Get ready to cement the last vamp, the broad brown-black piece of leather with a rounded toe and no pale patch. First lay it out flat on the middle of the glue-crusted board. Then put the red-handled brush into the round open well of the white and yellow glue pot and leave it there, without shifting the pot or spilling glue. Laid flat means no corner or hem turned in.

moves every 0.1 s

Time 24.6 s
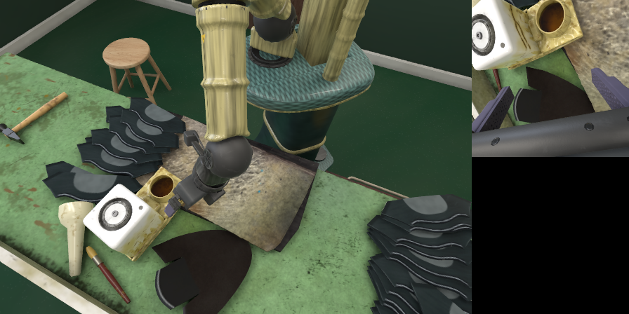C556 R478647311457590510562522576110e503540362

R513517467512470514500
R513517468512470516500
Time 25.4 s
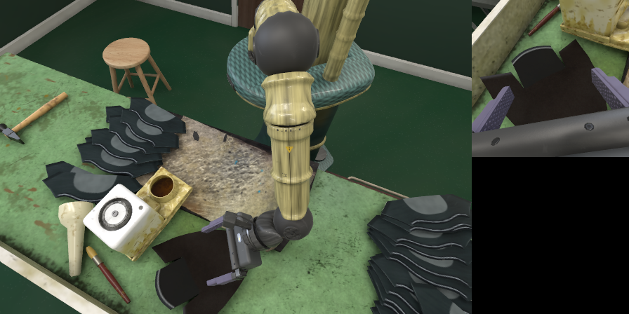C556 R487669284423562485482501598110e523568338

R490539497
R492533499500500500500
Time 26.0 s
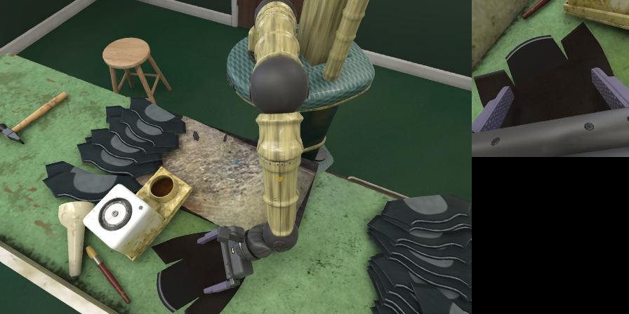C556 R483684283423562484480500598110e522581334

hold
hold
R499507499
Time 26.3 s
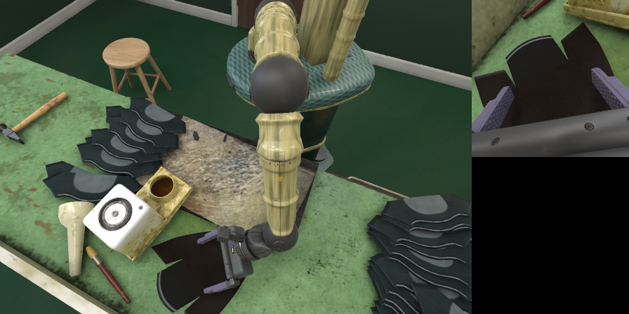C556 R483684283423562484480500598110e522581334

R498513497
R499515498
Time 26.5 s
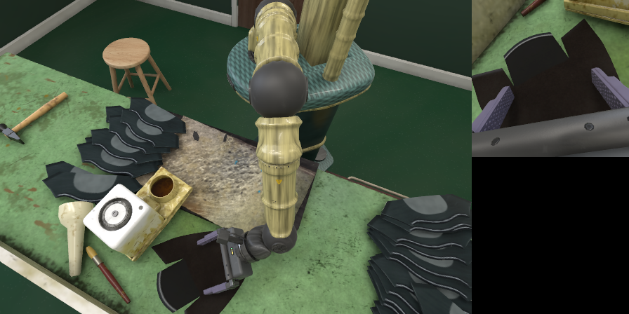C556 R483687283423562484480500598110e522584333

R500513500
R500509500
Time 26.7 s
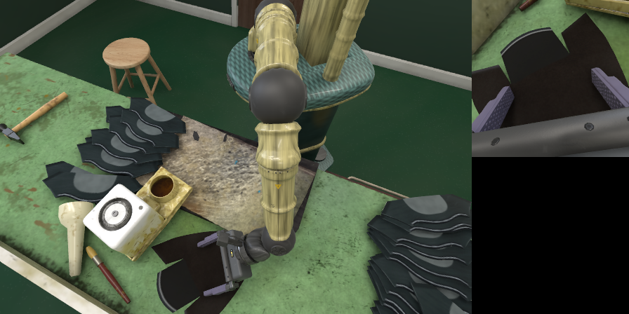C556 R483689282423561484480500598110e522587332

R501508500
hold
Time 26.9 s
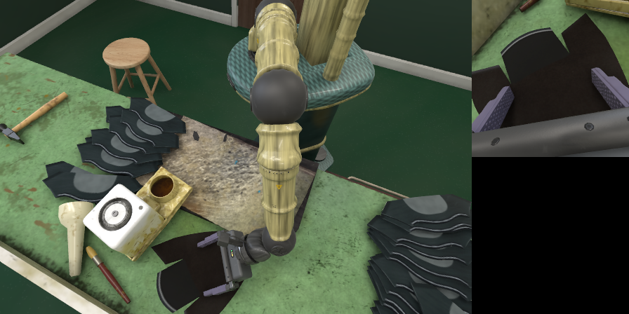C556 R483689282422561484480500598110e523587332

hold
R500509500500500499490
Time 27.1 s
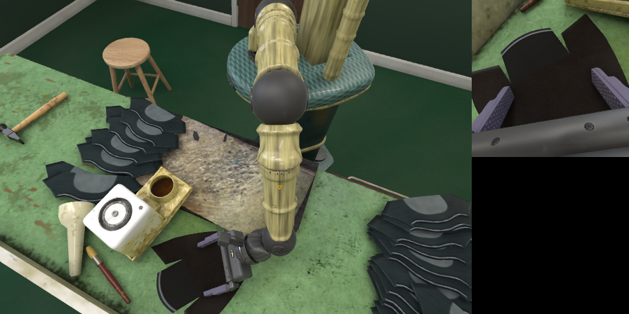C556 R483689282422560484480500598110e523587332

R500510500500500498490
R500510500501500498490
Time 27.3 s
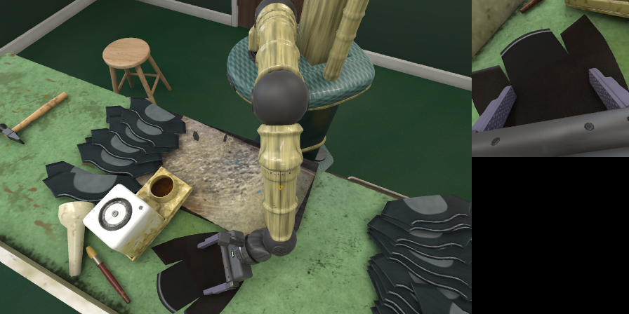C556 R483689282422560484480500598101e523588332

R500510501501500498490
R500509501501499498490
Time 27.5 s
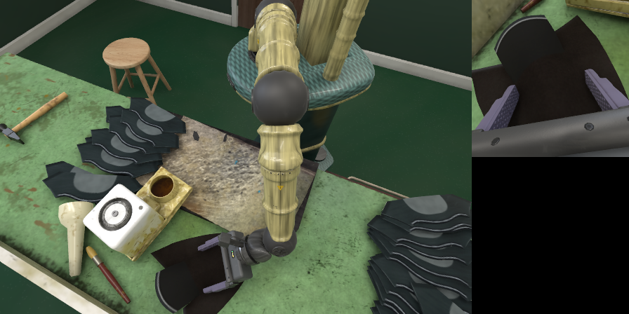C556 R483689282421560484480500598093e523588332

R500509502501499498490
R500508502501500497490
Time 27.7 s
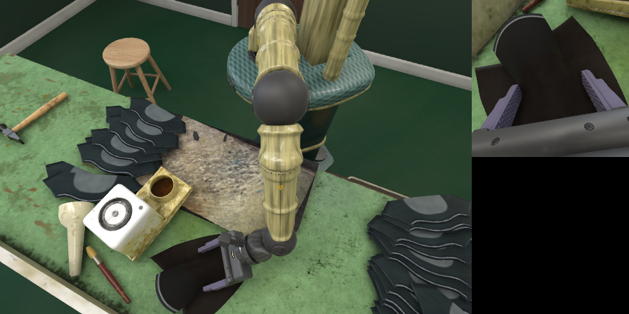C556 R483689282422560483479501598084e523588332

R500507502501500497490
R500506502501500498490
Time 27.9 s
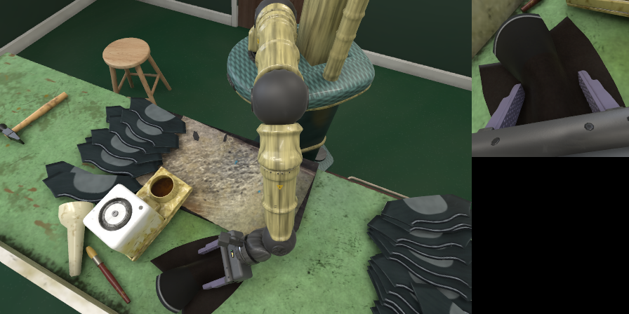C556 R483689282422560483479501598076e523587332

R500504502501500499490
R500499502501500499490
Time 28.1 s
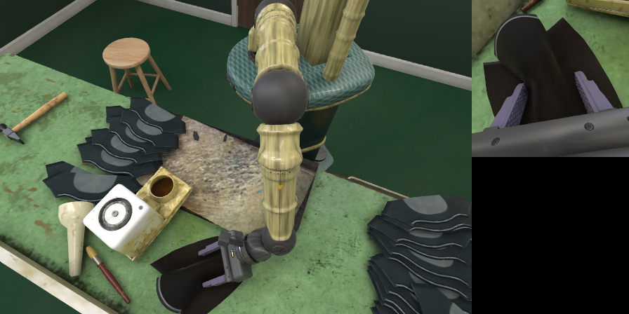C556 R483689282422560483479501598067e523587332

R500492502501500498490
R500484501501501499490
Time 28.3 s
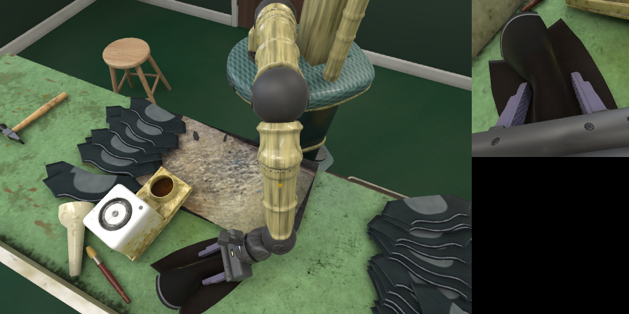C556 R483688282423561483479501598058e523585333

R501478502501500500490e495481505
R502471504500500500490
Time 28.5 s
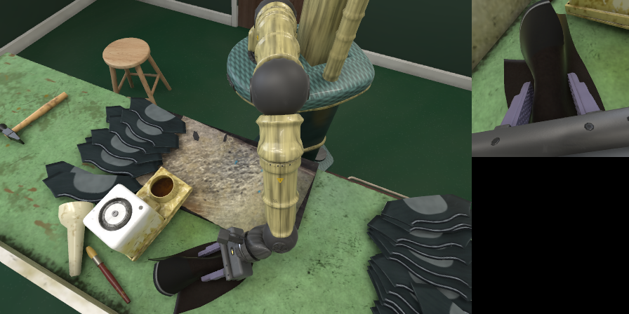C556 R483684282422561484479500598049e522581334

R502465506500500499490
R503468507500500500490
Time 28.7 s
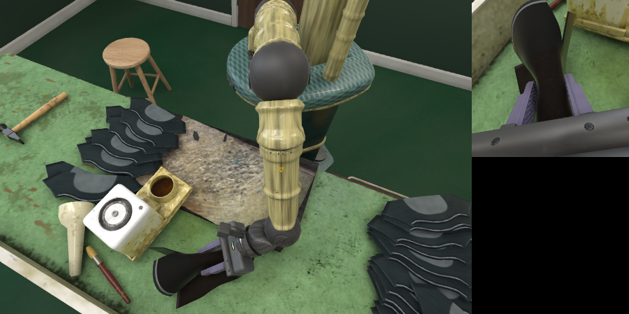C556 R483675284423562483479500598039e522574336

R503475506500501500493
R502484503
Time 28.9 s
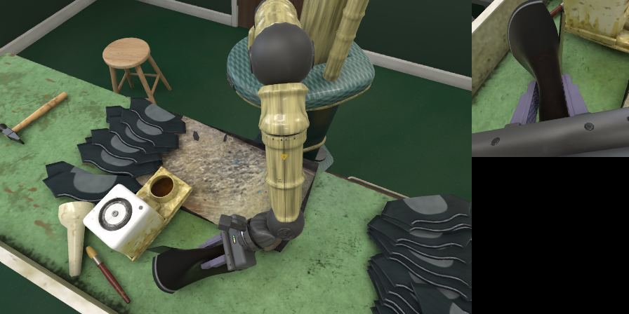C556 R484670285423562484479500598033e522569338

R500491502500500500500
R500497501
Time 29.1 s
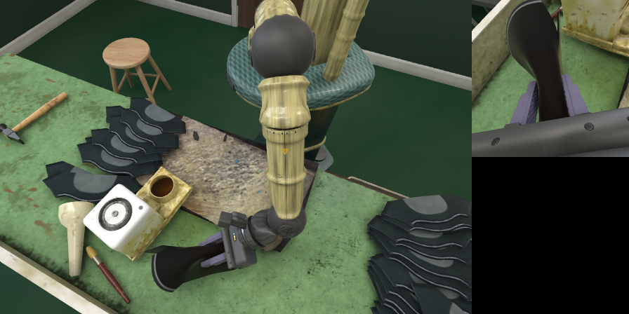C556 R484668286423562484479500598033e522567339

hold
hold
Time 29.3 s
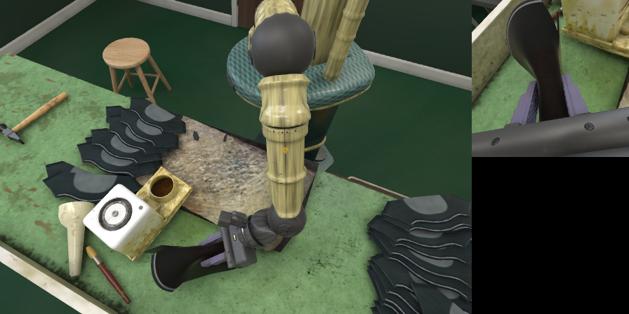C556 R484668286423562484479500598033e522567339

hold
hold
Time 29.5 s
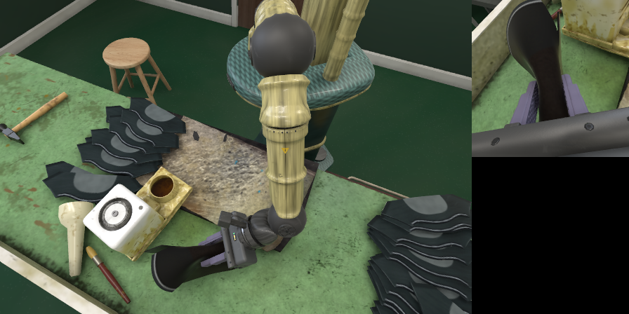C556 R484668286423562484479500598033e522567339

hold
hold
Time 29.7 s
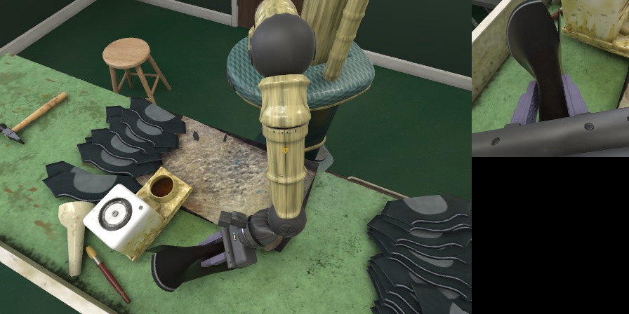C556 R484668286423562484479500598033e522567339

R504498509500499500500
R509497518
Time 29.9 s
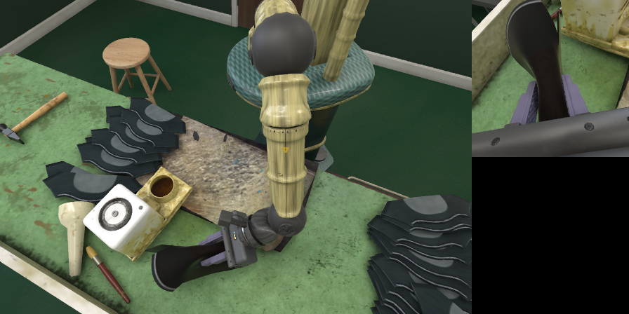C556 R484668286423562484479500598033e522566339

R515496529500498499500
R519495538501496499500
